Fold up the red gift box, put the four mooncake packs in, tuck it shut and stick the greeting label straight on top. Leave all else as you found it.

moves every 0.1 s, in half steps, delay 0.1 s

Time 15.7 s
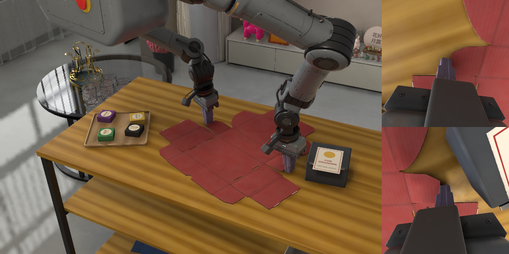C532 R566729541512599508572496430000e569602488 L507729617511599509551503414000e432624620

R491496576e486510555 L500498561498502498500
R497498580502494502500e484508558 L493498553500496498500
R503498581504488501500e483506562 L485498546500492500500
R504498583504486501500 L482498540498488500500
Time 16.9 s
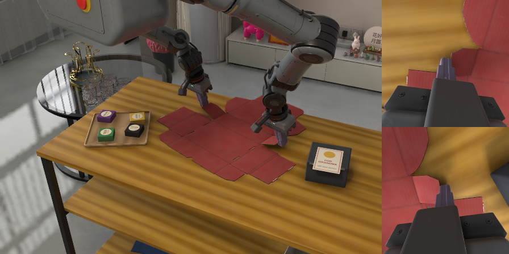C532 R565724570520596521566503425000e565605502 L504724638523596518569497428000e419621628

R474472529525502526500 L526472469473498476500
R464474539524500528500e507492481 L534474460473502480500
R462480541520498527500 L536482459472502484500
R464488541511496522500 L538490461475502490500
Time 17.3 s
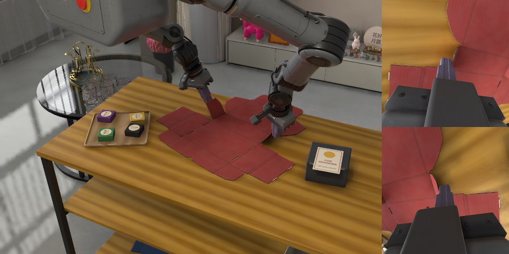C532 R560718576503593537560528425000e568603494 L508718632537593500570473434000e414621629

R464498539502496516500 L538498461482504499500
R464508539496496512500 L538508461489504505500
R468518538495496507500 L533518464493504505500
R469530532495496507500 L529528468493504505500
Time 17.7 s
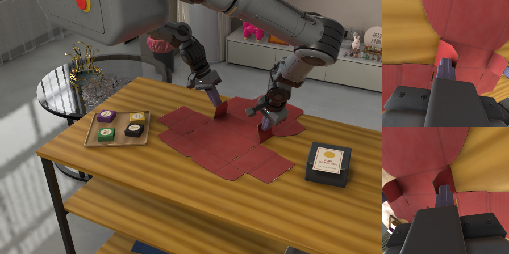C532 R552718585490591540558538428000e565605500 L517718624539591487567462437000e422622626

R474536527495498505500 L526536473493502505500
R483538520 L521538481
R490534515500500502500e475516533 L514534488500500502500
R495520507 L505520495
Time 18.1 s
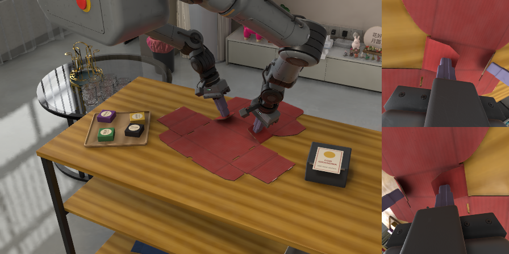C532 R547725591486592537557538428000e559610510 L523725618536592482567461437000e434623619

L502506498
hold
hold
R500458500 L500458500
R500416500 L500416500e456486542
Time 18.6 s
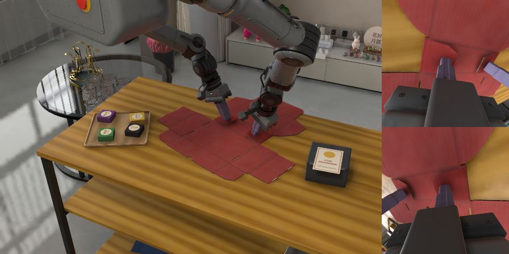C532 R546728592485592537557539428000e557611512 L523728617535592482568462437000e437624618

R503408492498498498500 L492410503502502500500e455480544
R497426475494496497500 L476426501503504505500
R492466442487492494500 L440466496507508511500
R488502412481488489500 L410502493512512518500
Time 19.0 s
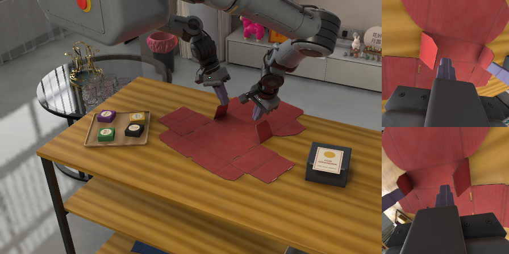C532 R546710589486593535559536428000e566601505 L521710617534593483567464436000e427620626

R482522399481488489500e512490469 L395522487511512520500
R478528398483490490500e510494473 L399526484510510518500
R475528404483490492500 L402530482510510516500
R471530403483490492500 L402532480510512516500
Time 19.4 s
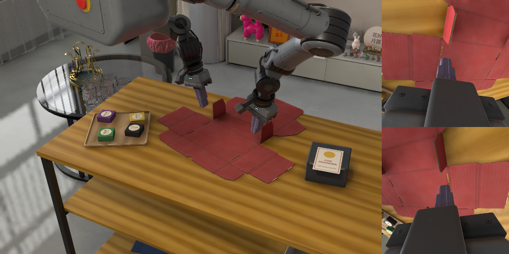C532 R542712569491597521567522429000e569599498 L500712615520597489565478428000e415620629

R471532405485490492500 L402534478508510515500
R471532405485490494500 L404532477508510515500e458498500
R471532405485490494500 L404532477508510515500e460496500
R472532411485490492500 L410532479508510513500
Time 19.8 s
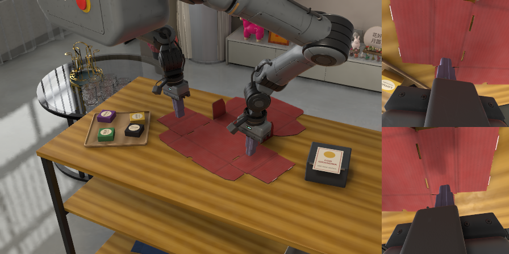C532 R536719547496600509573509433000e569601491 L478719610508600495561491421000e404621629

R479536434489492494500e490518499 L433536485507506509500
R487538464492496497500e489518509 L461538491505504507500
R496524487 L486524496
hold
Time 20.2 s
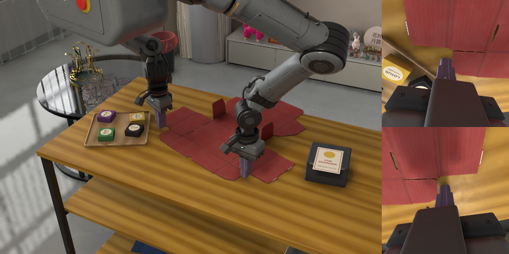C532 R531727533500600500577500437000e567605490 L463727606500600500557500418000e399622628

hold
hold
hold
R498510502 L500510502
R493518505500502500500 L502518502
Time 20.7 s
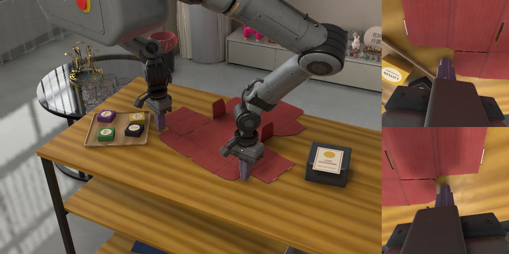C532 R531728532500600500577500437000e566606490 L463729606500600500557500418000e399622627

R486514510 L507512493
R486502514502500498500 L512502488500502498500
R490492511512500488500 L512494489510502487500
R493486509521500477500 L509486493521500477500
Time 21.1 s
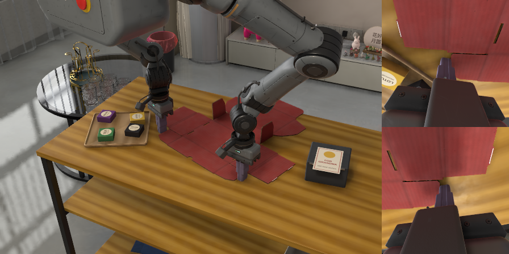C532 R529731534502600501577499436000e564608492 L464731606501600502556501417000e400623626

R489482509528500474500e504496482 L508480487524500471500
R488480511528502476500 L508478485522498471500
R488476512520514489500 L510478485509486479500
R484476512514526504500 L511478481496474485500e484496498
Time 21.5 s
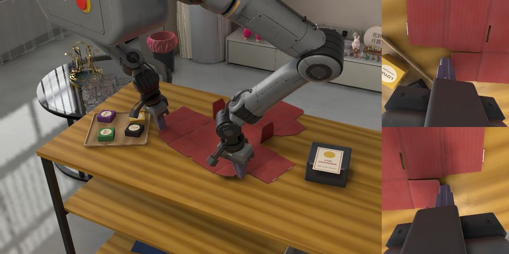C532 R528727535522596517574495433000e565608488 L464727605519596520559505420000e391620628

R484478514518524515500 L515478482484476484500
R484478516523518521500 L515476482477482479500
R479474519525510524500e512482457 L519474478473490476500
R474472527525502526500e506488454 L526472471473498476500
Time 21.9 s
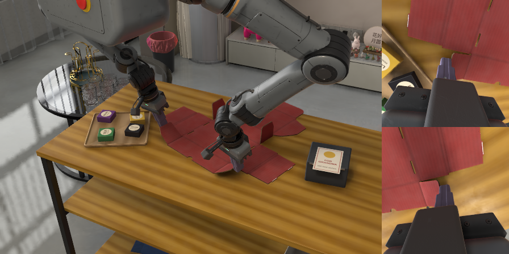C532 R526722537515595527562512422000e566606482 L466722602528595512571488431000e386618628

R467474536522498527500 L536474463473502480500
R466480540519498525500 L538482461472502484500
R466488542511498522500 L540488461477502491500
R466500540501496518500 L536498463482504499500e533512498
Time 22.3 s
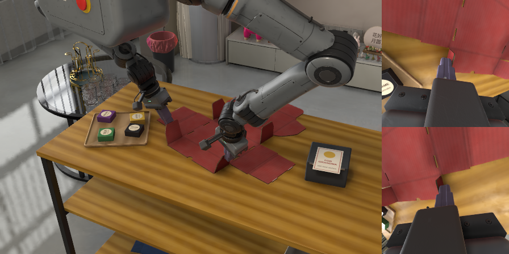C532 R519717544497591541558535426000e567604475 L473717595540591493568465435000e383616629

R466510540498496512500 L536510463487504504500e543518494
R466518540497496508500 L535518467493504505500e544526488
R469530532495496507500 L529528468495504505500e545528484
R474536527493496507500 L524536473495502505500
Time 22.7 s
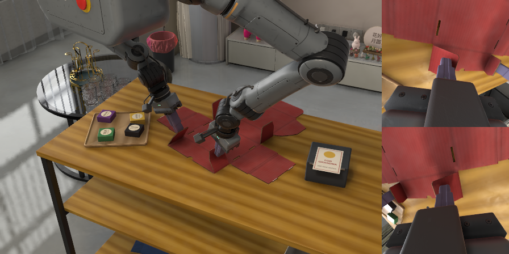C532 R511720553488591539557539427000e565608483 L481720586537591484567462436000e391620627

R483536520 L519538480495502503500
R490534515 L514534488
R495520507 L507520495
L502506498
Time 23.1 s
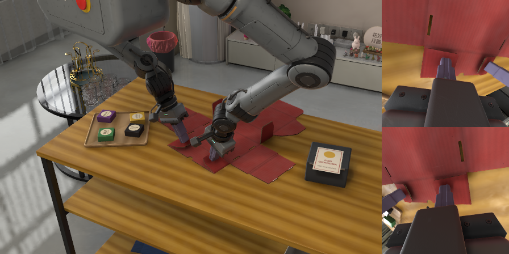C532 R508727557485592536557538427000e561613490 L485727582535592481567461436000e399625623

hold
hold
R500454500e521474495 L500454500
R500410500500500498524e536454485 L502410500500500500540
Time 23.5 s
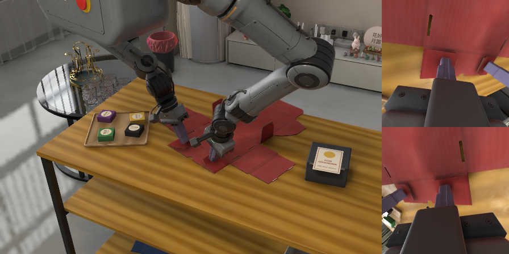C532 R508726557485592536557538427000e560614490 L485726582535592481567461436000e399626623

R505408497499500494500e533456482 L509410507502504500540
R501428490497500492500e522470487 L515428510506510503540
R500462484498500486500e509486495 L528460518509520505540
R503490480497500481500 L545490526511530506540
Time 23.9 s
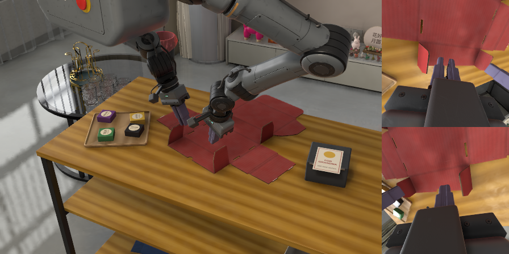C532 R508708556490593536559535427006e567605487 L487708584533593482563464432018e397621629

R503500478497500481500 L550504531513534508535
R503500478497500479500 L548506531515534508500
R502502470496500473500 L548506531515534506500
R501504464493498467500 L548506531513534506500
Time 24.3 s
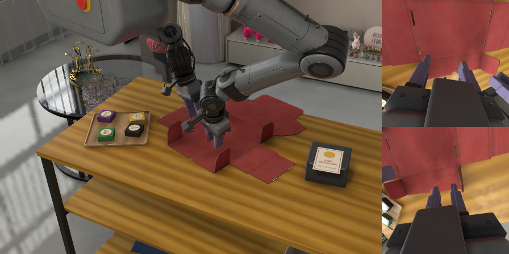C532 R509708551505594533563523426024e566606487 L498709590524596485545475414060e413619630

R503502464493498465500 L546506531513532508500
R507506467495500467500 L546506531515532508524e579480497
R509516481495500477500 L541508524513534506500
R510524497498500488500 L532514517511534506500
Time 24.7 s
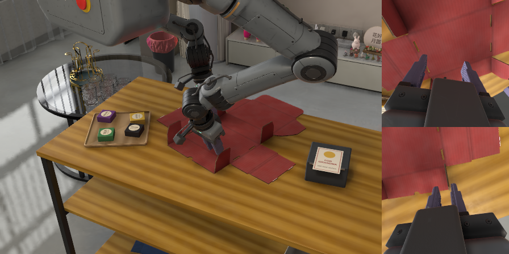C532 R509709543528592529567503426024e563610492 L509710597516598490522487403081e430616629

R506518501e495502520 L518522504511534506500
Re499498510 L505528493509536507500
L496534483507536507500
L493536481507536507500
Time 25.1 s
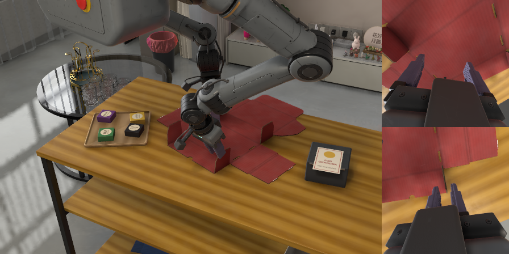C532 R511712543531591528567500426024e561612496 L512716597508599494495494400084e442614626

L491536479507534507500
L491536479507534505500
L491538479507536505500
L491534481505534507500
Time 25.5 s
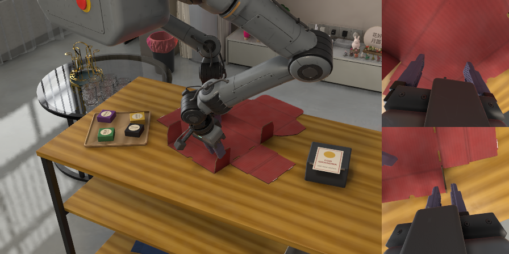C532 R511712543531591528567500426024e561612496 L510724593503600498468499405084e448615620

L496520487503520505500
hold
hold
hold
